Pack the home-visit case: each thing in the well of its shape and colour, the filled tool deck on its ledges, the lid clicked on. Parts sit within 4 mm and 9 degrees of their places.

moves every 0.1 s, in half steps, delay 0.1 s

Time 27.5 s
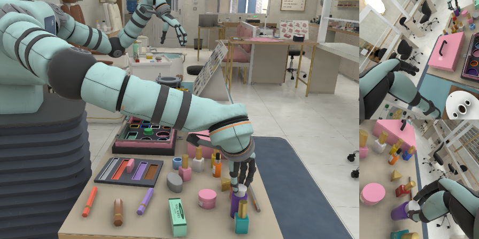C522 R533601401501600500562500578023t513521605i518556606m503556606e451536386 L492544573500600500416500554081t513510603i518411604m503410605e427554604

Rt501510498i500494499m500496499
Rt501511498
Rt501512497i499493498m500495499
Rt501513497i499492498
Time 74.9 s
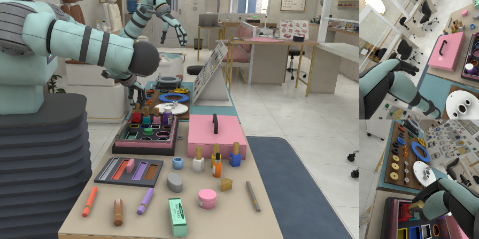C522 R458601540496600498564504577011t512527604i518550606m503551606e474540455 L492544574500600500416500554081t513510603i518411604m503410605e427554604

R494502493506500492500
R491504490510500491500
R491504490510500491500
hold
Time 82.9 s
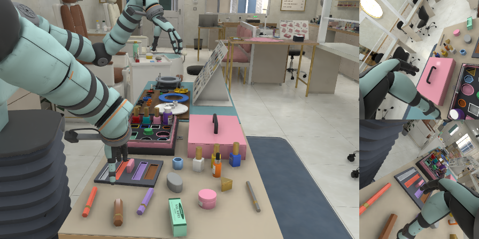C522 R464599409500600500499500600081t513487602i518592602m503593603e443511333 L487544523500600500416500554081t513510603i518411604m503410605e422554554

R506550457498486501500
R503544474498492501500
R501534489
R499520496499498498500
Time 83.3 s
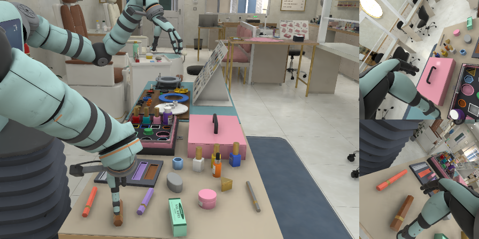C522 R465610400499600500489500599081t513485601i518594602m503594603e441518331 L487544523500600500416500554081t513510603i518411604m503410605e422554554

R498506499
hold
hold
hold
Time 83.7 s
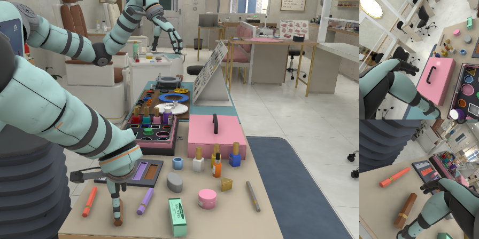C522 R465612400500600500489500599081t513485601i518594602m503594603e442520331 L487544523500600500416500554081t513510603i518411604m503410605e422554554

hold
hold
R499496502
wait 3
R496510501e508506506
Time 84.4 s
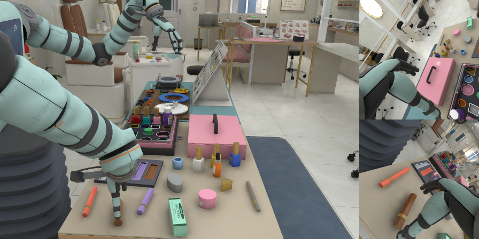C522 R465612400500600500489500599081t513485601i518594602m503594603e442520331 L487544523500600500416500554081t513510603i518411604m503410605e422554554

R496522499e511510507
R498522499
R500516500
R498508501
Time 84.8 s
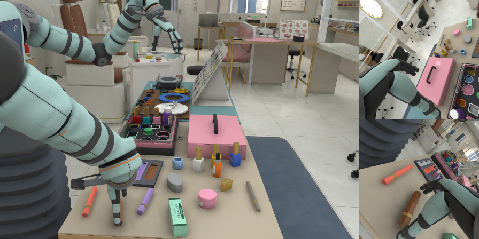C522 R465617400500600500489500599081t513485601i518594602m503594603e443522332 L487544523500600500416500554081t513510603i518411604m503410605e422554554

hold
hold
Rt500502502i500496502m500497502
Rt500508504i500491504m500491502
Rt500508502i500496501m500497500
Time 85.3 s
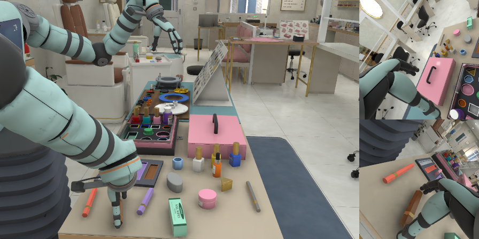C522 R465617400500600500489500599081t512486602i518592603m503592604e444523333 L487544523500600500416500554081t513510603i518411604m503410605e422554554

Rt500506502i500496502m500498501
Rt500499500i500499500m500498500
Rt500495499m500494501
Rm500495500
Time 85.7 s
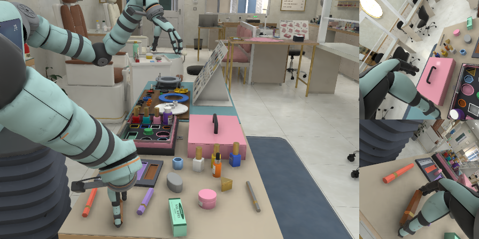C522 R465617400500600500489500599081t513491604i518586605m503587605e444523333 L487544523500600500416500554081t513510603i518411604m503410605e422554554

Rt500501500i500498501m501500500
Rt500506502i500494502m501500500
Rt500502501i500496501m500498500
Rt500504501i500499500
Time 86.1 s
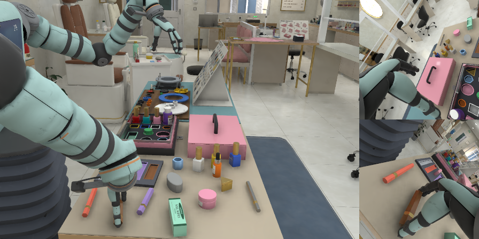C522 R465617400500600500489500599081t513491604i518584606m504584605e444523333 L487544523500600500416500554081t513510603i518411604m503410605e422554554

Rt500508502m499500500
Rt500512503i500498501m500499500
Rt500513502i500493502m500498500
Ri499491502
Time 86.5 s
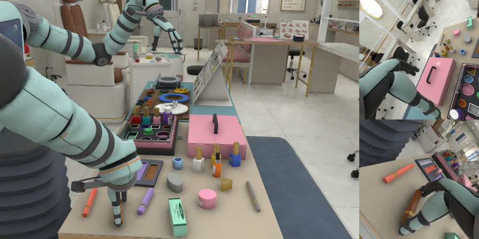C522 R465617400500600500489500599077t512495605i518587605m503583605e444523333 L487544523500600500416500554081t513510603i518411604m503410605e422554554

Ri499489502
Ri499490502
hold
hold
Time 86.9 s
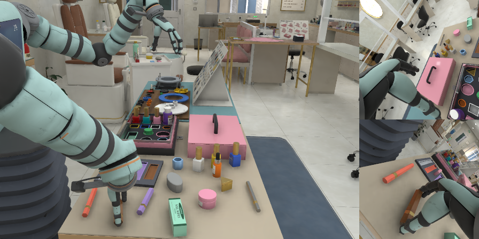C522 R465617400500600500489500599075t512496605i518585605m503581605e444523332 L487544523500600500416500554081t513510603i518411604m503410605e422554554

Rm500506499
Rt501509502
Rm500506499
Rm500505500
Rt501510502i500492502m500503500
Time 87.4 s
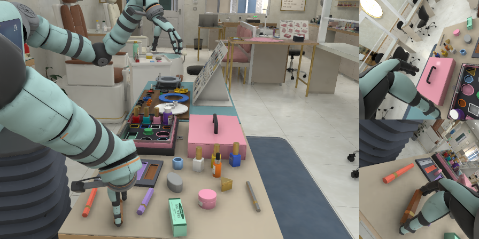C522 R465617400500600500489500599078t512495605i518585605m503588604e444523332 L487544523500600500416500554081t513510603i518411604m503410605e422554554

hold
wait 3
R496486501
R499470504501502502500
R504458520501504502500
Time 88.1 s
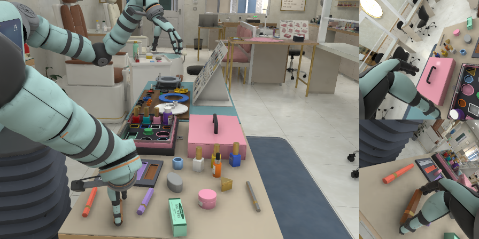C522 R465616400500600500489500599080t512496605i518586605m503590604e443522332 L487544523500600500416500554081t513510603i518411604m503410605e422554554

R510452539502508499500
R519458563502514499500
R526466586502516501500e555480552
R530478600502518501500e571476577
